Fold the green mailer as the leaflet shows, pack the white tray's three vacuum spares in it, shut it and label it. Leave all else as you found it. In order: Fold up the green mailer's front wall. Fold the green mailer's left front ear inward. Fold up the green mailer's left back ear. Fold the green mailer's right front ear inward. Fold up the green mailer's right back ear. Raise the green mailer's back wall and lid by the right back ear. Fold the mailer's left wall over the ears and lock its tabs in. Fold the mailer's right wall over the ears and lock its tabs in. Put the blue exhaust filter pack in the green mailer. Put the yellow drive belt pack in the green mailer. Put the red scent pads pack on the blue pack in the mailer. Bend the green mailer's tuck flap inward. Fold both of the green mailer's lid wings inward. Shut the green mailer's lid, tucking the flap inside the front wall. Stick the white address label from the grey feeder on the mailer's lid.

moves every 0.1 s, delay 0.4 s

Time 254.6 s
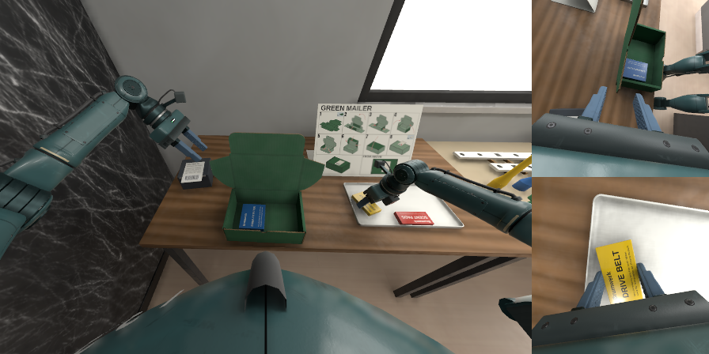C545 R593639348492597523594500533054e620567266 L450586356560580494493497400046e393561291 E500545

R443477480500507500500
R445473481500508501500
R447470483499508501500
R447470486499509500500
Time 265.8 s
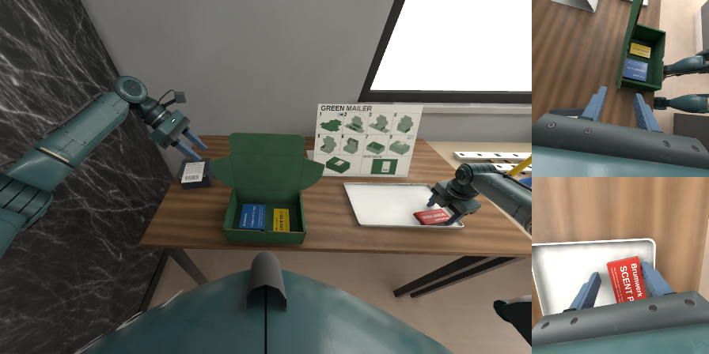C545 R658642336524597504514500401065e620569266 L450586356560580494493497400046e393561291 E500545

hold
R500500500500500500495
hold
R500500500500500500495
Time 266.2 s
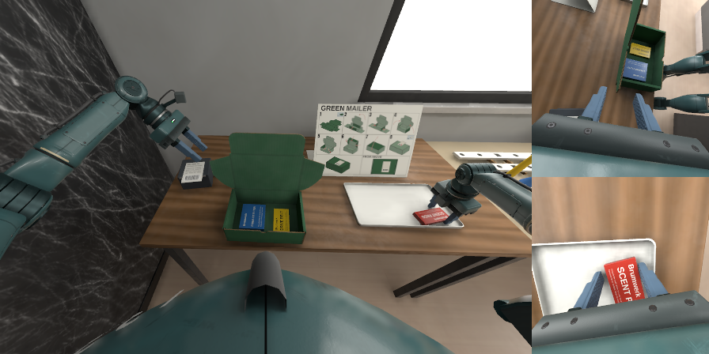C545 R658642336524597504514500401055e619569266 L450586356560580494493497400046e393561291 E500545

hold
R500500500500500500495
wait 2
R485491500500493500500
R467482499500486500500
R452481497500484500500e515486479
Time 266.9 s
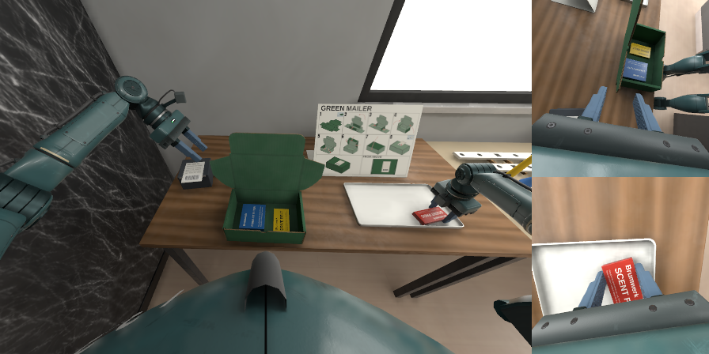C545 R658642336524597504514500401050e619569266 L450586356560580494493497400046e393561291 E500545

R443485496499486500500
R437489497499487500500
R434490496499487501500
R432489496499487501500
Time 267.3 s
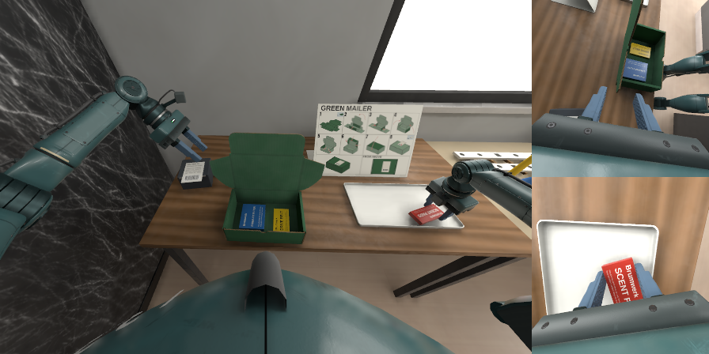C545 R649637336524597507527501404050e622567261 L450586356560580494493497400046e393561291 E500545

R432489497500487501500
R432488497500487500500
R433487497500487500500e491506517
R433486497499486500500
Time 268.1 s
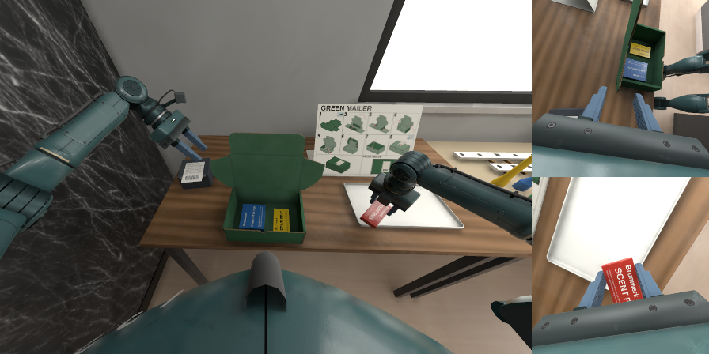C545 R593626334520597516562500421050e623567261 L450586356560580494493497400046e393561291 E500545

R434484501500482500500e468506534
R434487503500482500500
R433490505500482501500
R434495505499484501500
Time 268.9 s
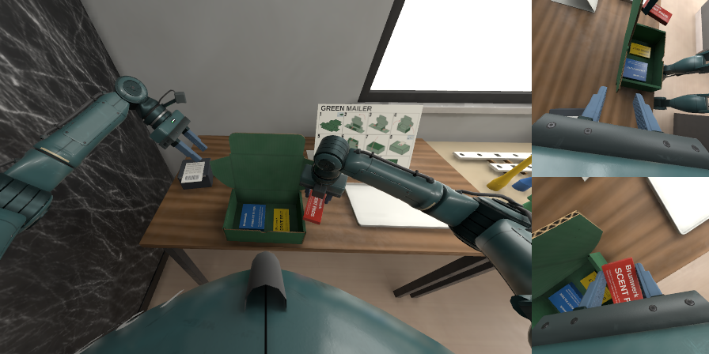C545 R537614336510597522592500460050e599575287 L450586356560580494493497400046e393561291 E500545

R455503505501491501500
R460503505500493500500
R464504504500494500500
R467504503500494501500
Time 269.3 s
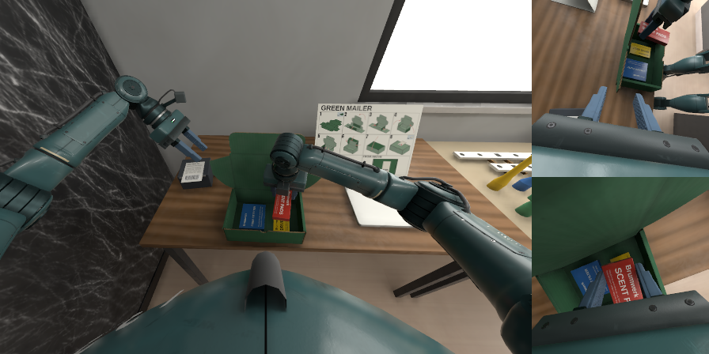C545 R511615338506597523598500478050e579575298 L450586356560580494493497400046e393561291 E500545

R471503503500494501500
R483501502
R494500501
hold
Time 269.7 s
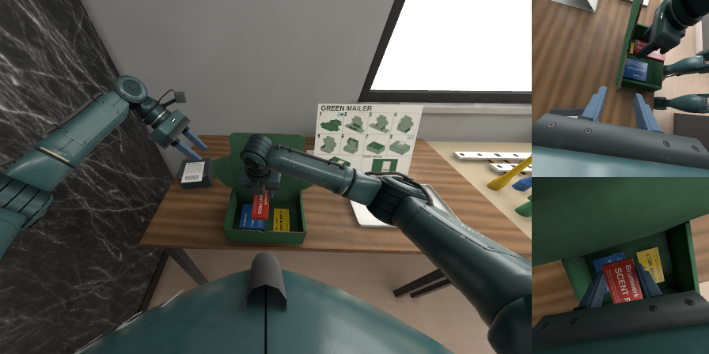C545 R495616340503597524599499489050e564575301 L450586356560580494493497400046e393561291 E500545

hold
R500516500
R500531500
R500535500e500512494
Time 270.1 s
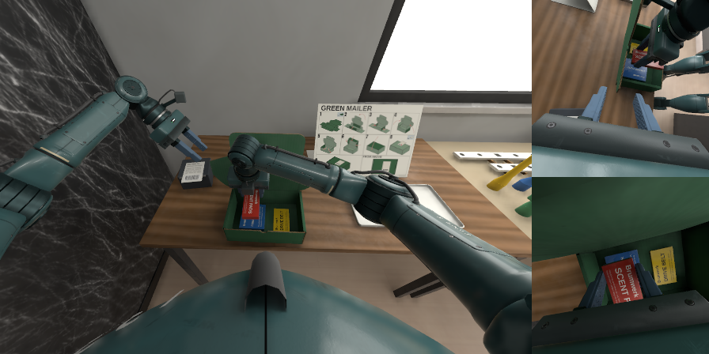C545 R488617341502597524600500493050e557574302 L450586356560580494493497400046e393561291 E500545

R500530500e500509495
R501524500
R500517500
R500513500
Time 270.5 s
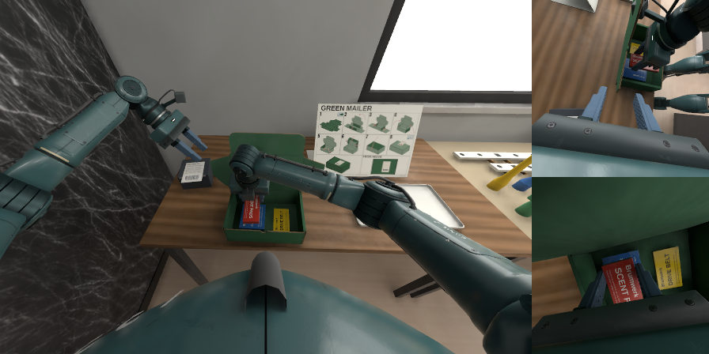C545 R488625341502597524600500493050e557577301 L450586356560580494493497400046e393561291 E500545

R500511499500500500517
R500507500
hold
hold
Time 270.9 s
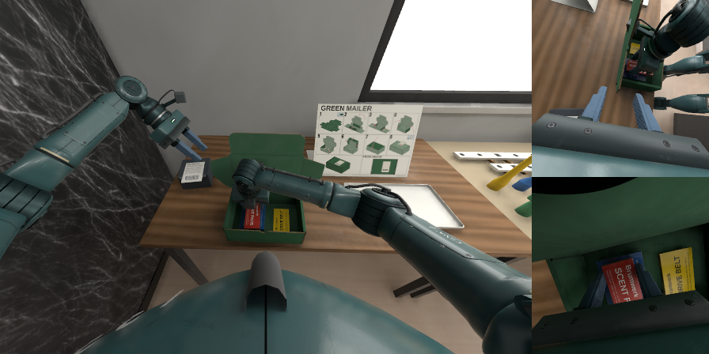C545 R488635341502597524600500493050e556581299 L450586356560580494493497400046e393561291 E500545

hold
hold
hold
hold
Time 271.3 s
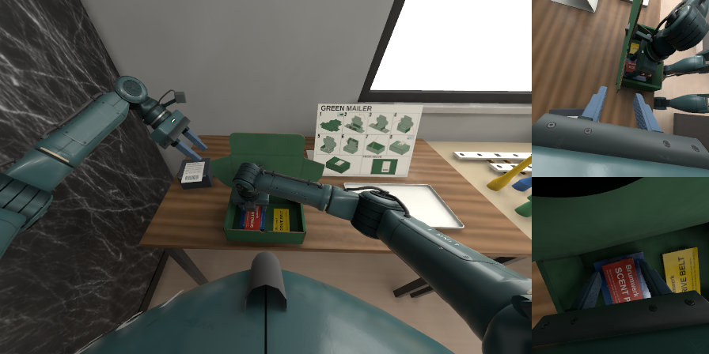C545 R488637341502597524600500493067e556582298 L450586356560580494493497400046e393561291 E500545

R502479493 L508509499501500500500
R503458486500500500495 L515518498502500500495
R504452487501497501500 L517521498502501500500
R503458491502493501495e512484508 L515519499501501500495
R502464499503487502495e513482508 L513517499e502505500
R501469506504482503500 L511515499500500500495
R501469509504479504495 L507508500
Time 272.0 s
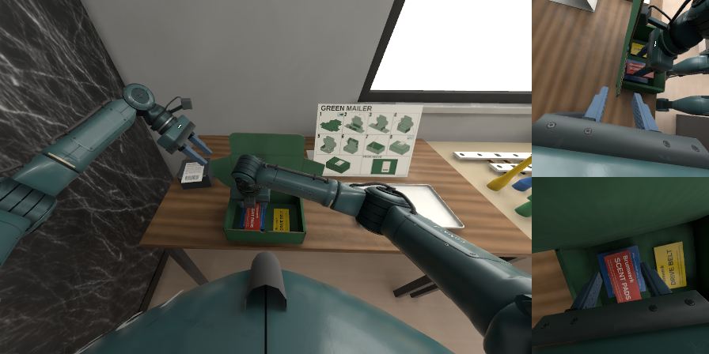C545 R489626338501597524600500493062e558580299 L454591355560580495493499400041e393564290 E500545

R500465508504478504500 L503504500500500500495
R501460507504478504495 L500500500
R501457506504479504500 L499500500500500500495
R501454506505479504495
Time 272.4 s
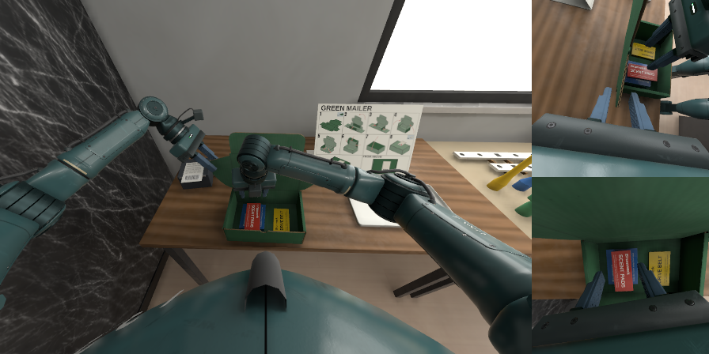C545 R490611338492595529599504515052e564573302 L459598355560580495492500400031e395566291 E500545

R502451506505478504500 L500500500500500500495
R502447508505476505495
R502445511505474505500 L500500500500500500495
R502450515506472505495 L500500500
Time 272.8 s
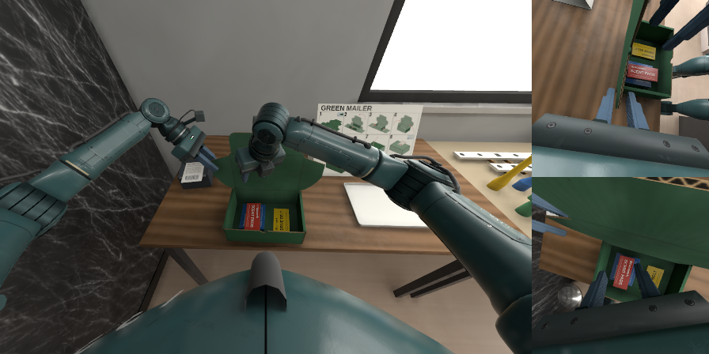C545 R490593341477593530589508546042e571566304 L459598355560580495493500400021e395567291 E500545

R502459518507471506500 L500500500500500500497
R502473523506471506495
R502486527506471506500 L500500500500500500497
R501500532507471506495
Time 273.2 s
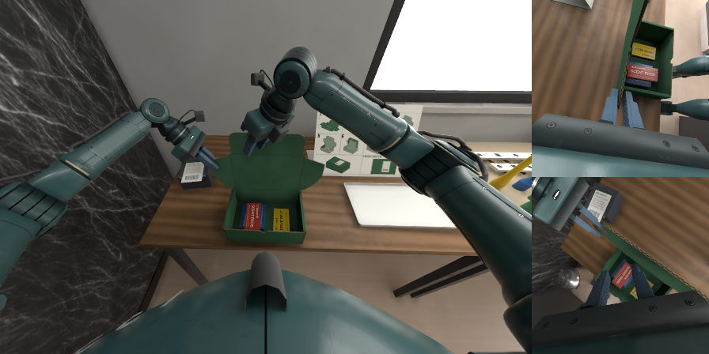C545 R491570345461588525566508575032e575557305 L459598355560580495492500400011e395567291 E500545

R501510533507473505500
R500510521505483503495
R500504507
R500500500501499500495 L500500500500500500505
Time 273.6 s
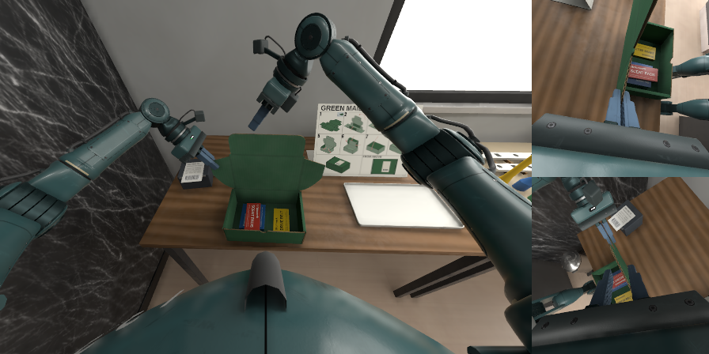C545 R492561355445583512527504596022e573552307 L459598355560580495492500400003e395567291 E500545

hold
R500500500500501500497
hold
R500501500500500500497
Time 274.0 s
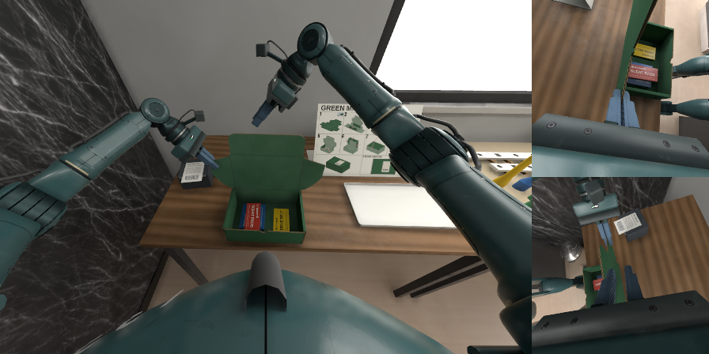C545 R492563362440580504507500600012e568552308 L459598355560580495493500400002e395567291 E500545

hold
hold
hold
R499512494
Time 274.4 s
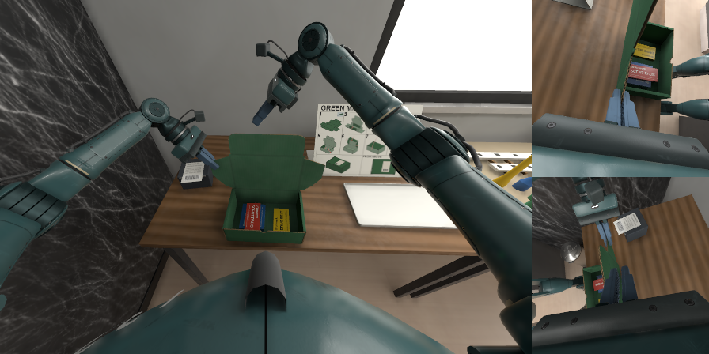C545 R492563362440580505507500600003e569552308 L459598355560580495492500400002e395567291 E500545

R499523488e512516495
R500522483e515516494
R500514480
R499507477
R498505476
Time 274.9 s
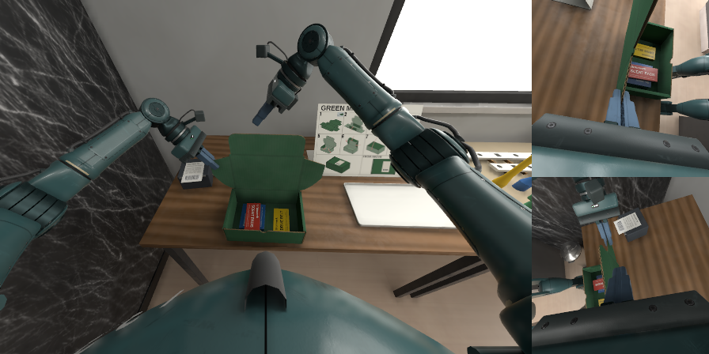C545 R492565361440580505507500600000e569554307 L459598355560580495493500400002e395567291 E500545

R498508476
R498512477
R499517479 L499500501499498500500
R500522482 L499500501499498500505
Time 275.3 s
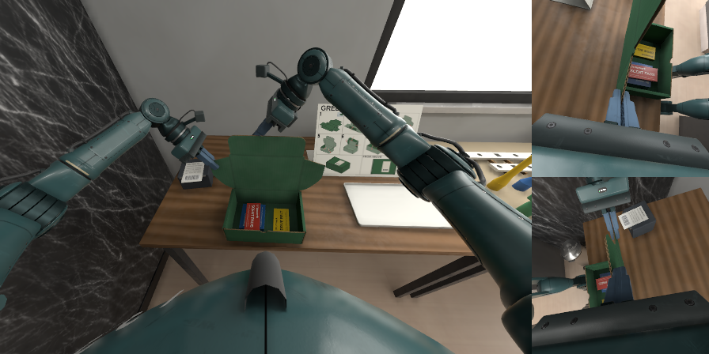C545 R492572353440580505508499600000e575560305 L459598355560580495492500400003e395567291 E500545

R501525487
R502526491
R502526495
R502527498
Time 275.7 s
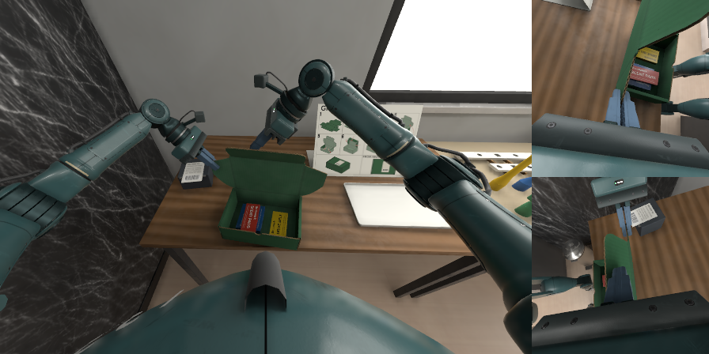C545 R491574344439579506508499600000e579564302 L460598355560580496492501400003e395567290 E500545

R502527502
R502527505
R502520504
R501508502
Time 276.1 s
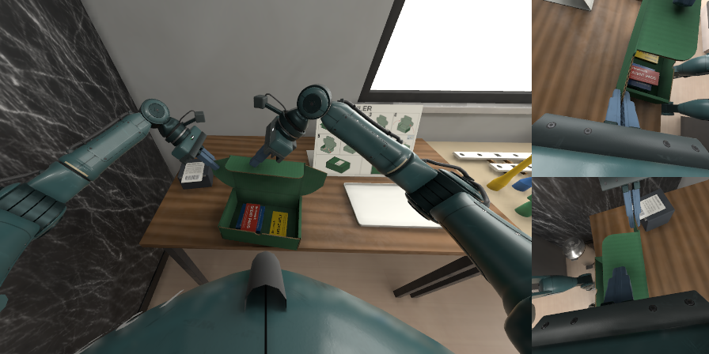C545 R490584340439579505507499600000e582570299 L460598355560580496492501400003e395567290 E500545

R501491497
R504477493
R512467496 L499500500499500500505
R522464501
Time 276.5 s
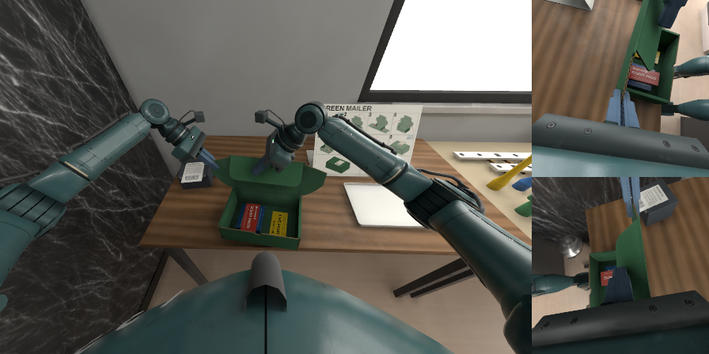C545 R491592341439579505507499600000e582573298 L460598355560580496493501400003e395567290 E500545

R538470503e525483495
R554480503
R565490502
R568496501499500500510
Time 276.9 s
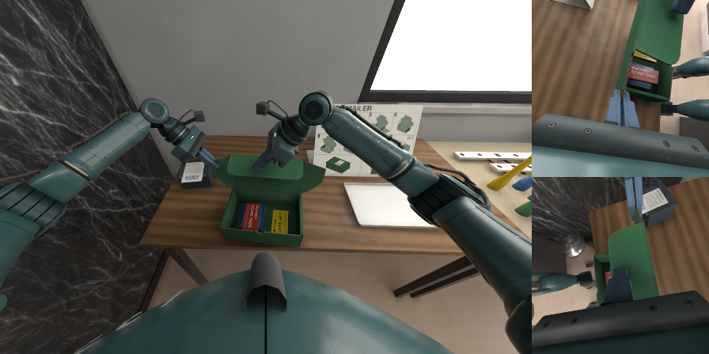C545 R493584339440580505507500600000e583570298 L459598355560580496493500400003e395567290 E500545

R564502503
R557506507500500500524
R544510511
R534512513500500499521
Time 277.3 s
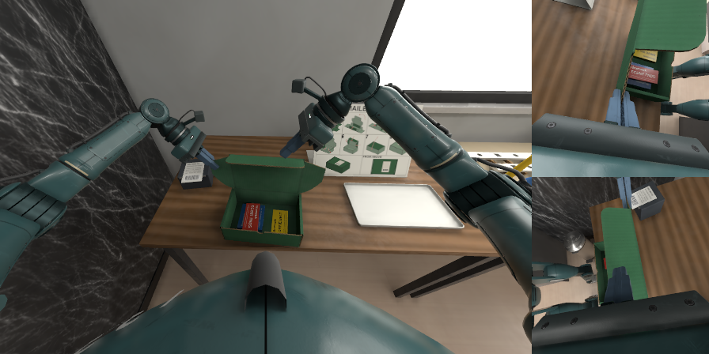C545 R514574340440580505507500600000e597565293 L459598355560580496493500400003e395567290 E500545

R529513513
R527514513500500500512
R517518511
R506521508
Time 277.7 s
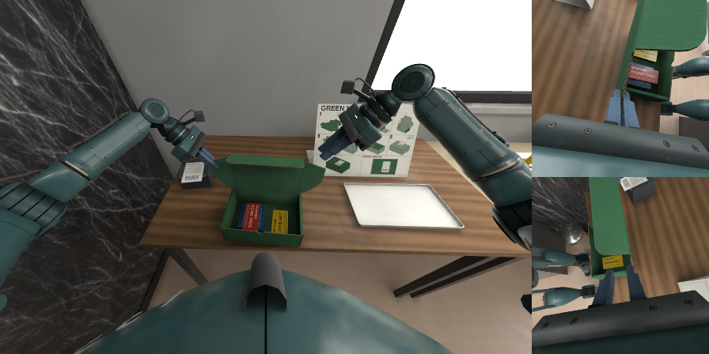C545 R538576342440580505508500600024e609565283 L459598355560580496493500400003e395567290 E500545

R500514504
hold
R500501500
hold
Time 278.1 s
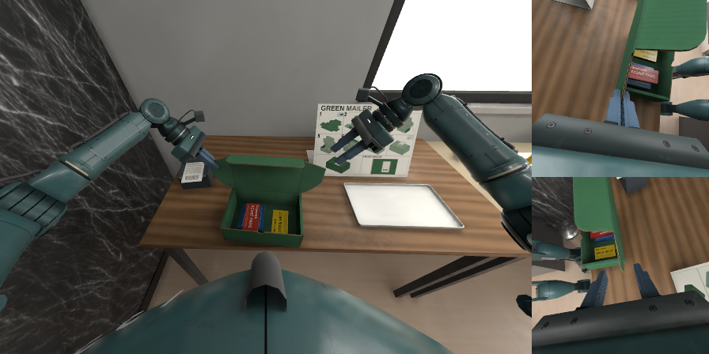C545 R549583347440580504507500600045e610566281 L459598355560580496493500400003e395567290 E500545

R498502500 L500500500500500500506
R492508498500501500500
R485516496500503500496
R483520496500503500500e500506497
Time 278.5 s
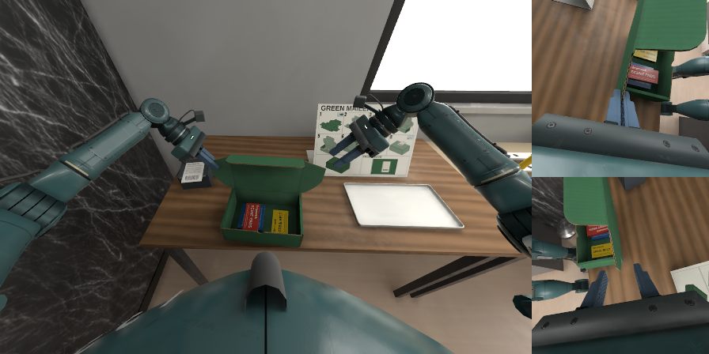C545 R549586348440580504507500600045e610567281 L459598355560580496493500400003e395567290 E500545

R484519497500502500496e498506499
R486517499
R488515500500501500496
R494509501500500500500
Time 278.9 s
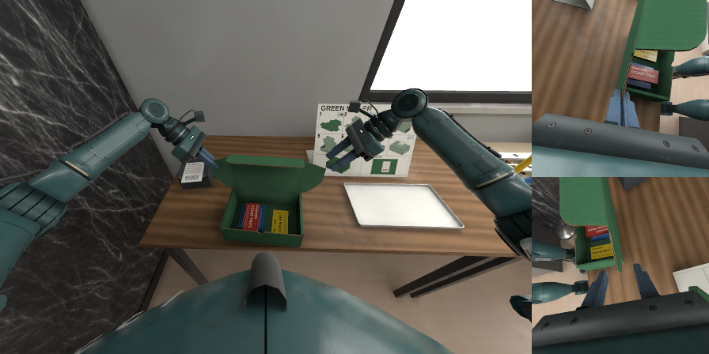C545 R546590348440580506509500600041e610569280 L459598355560580496493500400003e395567290 E500545

R498503500500500500496
hold
R500500500500500500496
hold
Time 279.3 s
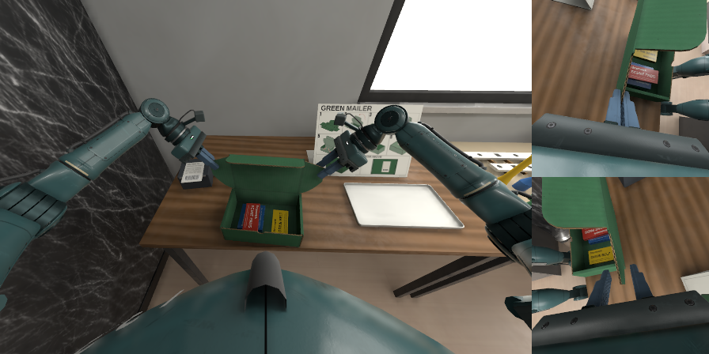C545 R540597347440580507511500599033e608572280 L459598355560580496493500400003e395567290 E500545

R500500500500500500496
hold
R500500500500500500496
L499500501500502500500
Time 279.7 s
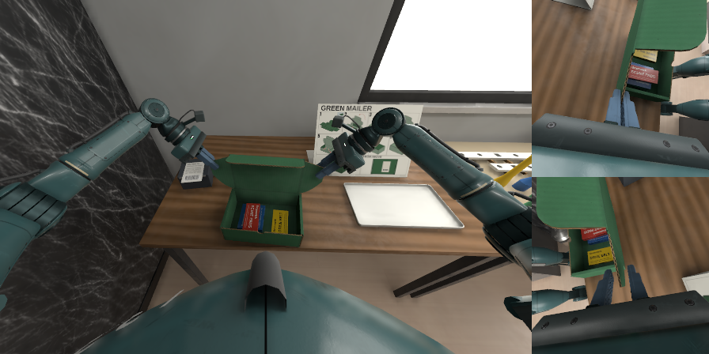C545 R539598347440580507511500599025e608572280 L459598355560580496493500400003e395567290 E500545

R499500499500502500496
R498500495500511500500 L499500497501492500500
R498500491501521500497 L500500492502480500500
R497500488502526500500 L500500488502474499500
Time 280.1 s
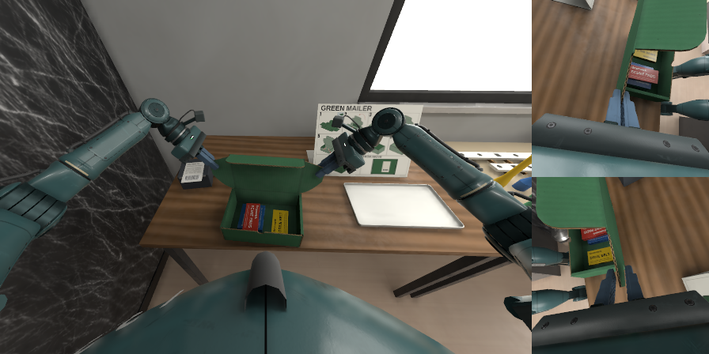C545 R539598347440580507511500599017e608572280 L459598355560580496493500400003e395567290 E500545

R496500487502527500497 L501501487501473499500
R495501488503527501500 L502501487502473499500
R494501488503527501497 L504501486503473498500
R493502488504527501500 L505502486503474498500
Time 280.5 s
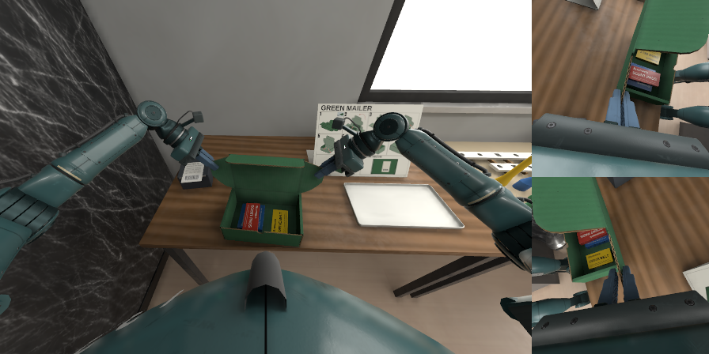C545 R539598345442580517527499596010e611573276 L459598354560580504505501400003e391568286 E500545

R493503489504527502500 L505502487503474497500
R492503490504527502500 L506503488504474497500
R491503490505527502500 L507503488504474496500
R490504491505526503506 L508503489504474495500
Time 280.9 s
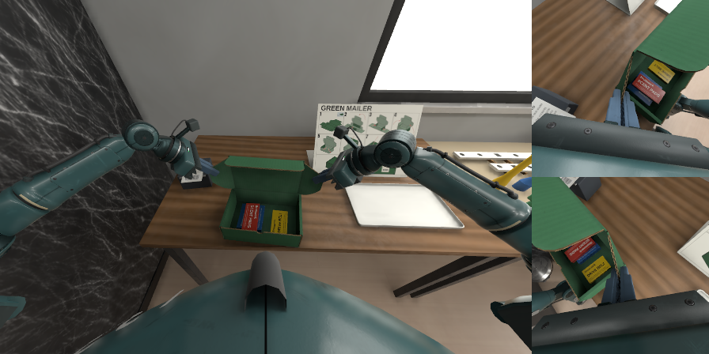C545 R536599340453578541562495579003e616574268 L460599348554578531544505410003e382568276 E500545

R489504493505526504500 L509503490504474495500
R489504494505526504500 L510503491504474495500e518523507
R489504494505525505500 L510504492504475494500
R489505495505525505500 L510504493504475493500
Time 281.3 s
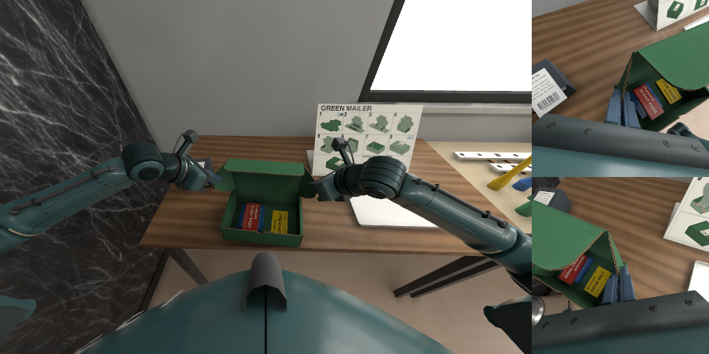C545 R533600335473573562588492548002e612581268 L463600342541573555575508434003e379571270 E500545

R489506495507524505500 L510505493506476493500
R490509493511519505500e473518499 L508507491510481493500
R493512490515513503500e487514491 L505511489515487494500
R496517487520506500500e501511482 L501515486520493495500
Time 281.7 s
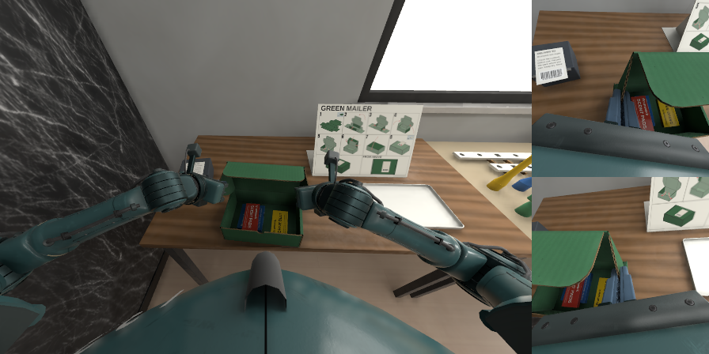C545 R528601332496566575599495510003e598593272 L466601338521566572595505468003e387581272 E500545

R498521485524501498500e511508477 L499519485524498496500
R500524486525498496500e513506478 L498522486526502498500e488508467
R500523488523498496500e509505482 L498521488524503499500e492505474
R500516492515498497500 L499513492515502500500
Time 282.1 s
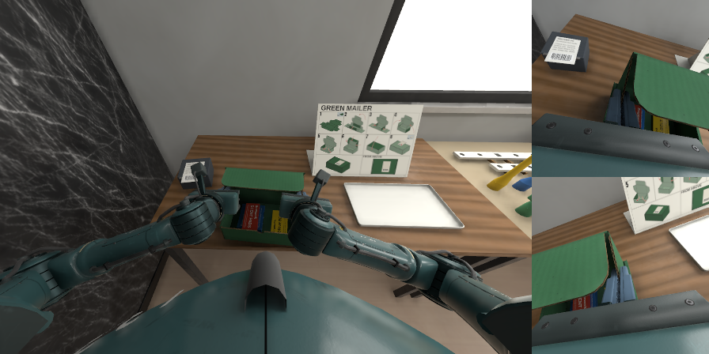C545 R525604329515553584598503481003e586601271 L469604334504553585600497497003e397594270 E500545

L500505496
hold
hold
L500499500499501500513
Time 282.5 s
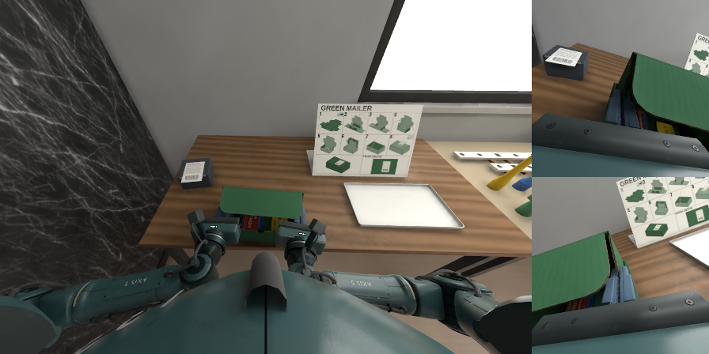C545 R524612323516518597598505483003e590604263 L469613329506518598600495495003e393598257 E500545

hold
hold
hold
L500499493499502501500
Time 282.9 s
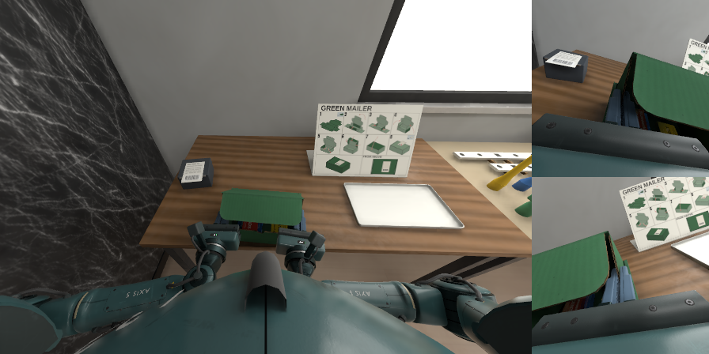C545 R524614322515513598599505484003e590604261 L468614328506514599600495494003e393599255 E500545

L499497481497506503500
L495497475492507504500
L488496480486504504500
L482497492481497504497
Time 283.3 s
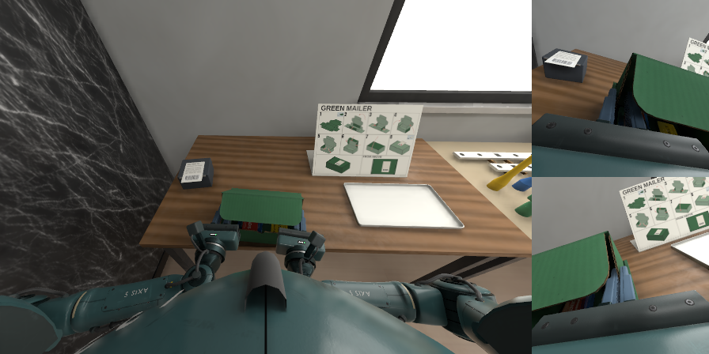C545 R524614322515513598599505484003e590604261 L468614328507514599600495493016e392598255 E500545

L477498504477490504500e497490517
L476497512474488504496
L479496515472489504500
L487493516471495502500
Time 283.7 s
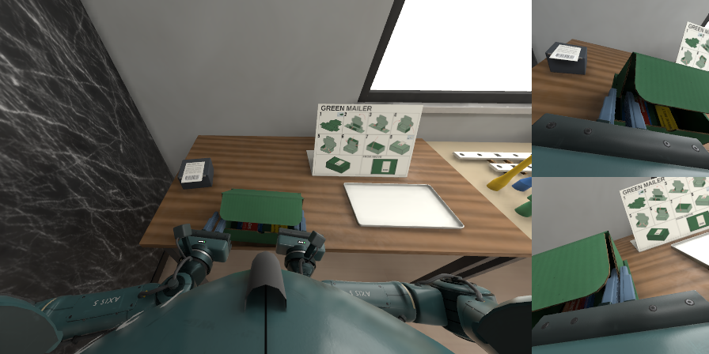C545 R524614322515513598599505484003e590604262 L465612319513530595599499487016e385593252 E500545

L498488518472503499500
L507484519473509495497
L513482519473513493500
L517481519474515492497
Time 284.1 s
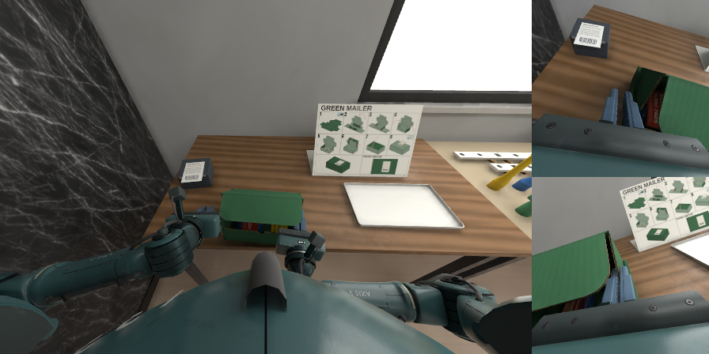C545 R524614322515513598599505484003e590604262 L456611324496563577600503502011e386589261 E500545

L519482518475516491500
L526486515476517491500
L535492511478519491500
L543499507481520491500
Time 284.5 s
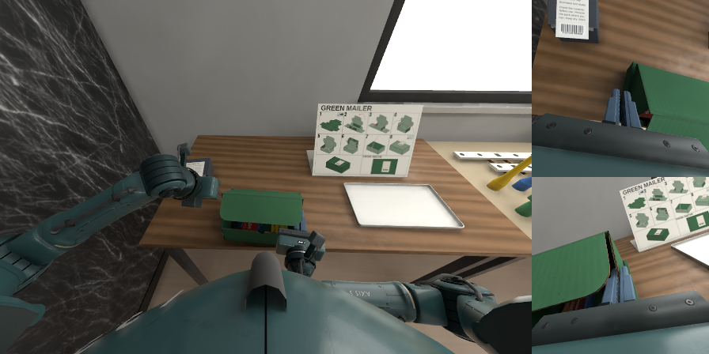C545 R524614322515513598599505484003e590604262 L459603332510588546599495488001e389582275 E500545

L549505504484520491500
L552508502485520491500
L553509501485520492500
L545510499488516493500
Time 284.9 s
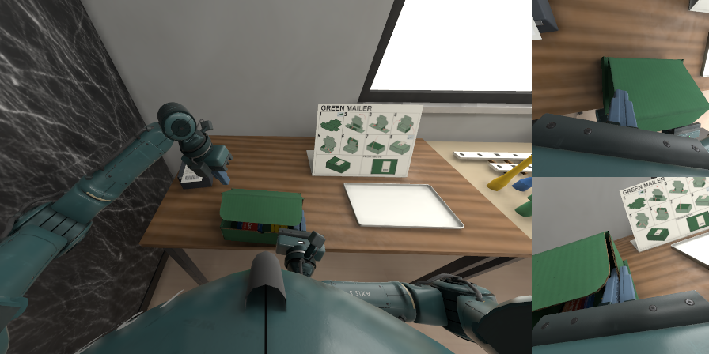C545 R524614322515513598599505484003e590604261 L471598338530595509591475468000e400578289 E500545

L532513496493510495500
L519514493497504498500
L512514491
R500501501499500500513 L507510493
